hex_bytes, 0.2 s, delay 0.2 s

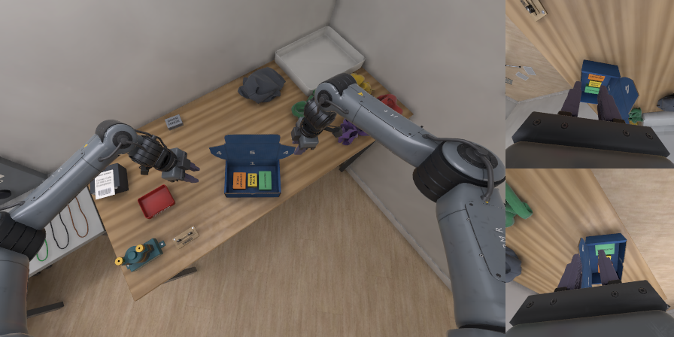R 163 710 360, -10 99 2, 8 2 -100, 32. L -205 722 258, 39 92 1, 0 -1 100, 32. Base. Head 0 69. Camera 952, 0 93 36, 100 0 0

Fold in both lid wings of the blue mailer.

7FC7ED80A8067FA81AA867C4A2B8017EF7C77F8A85800800800800800
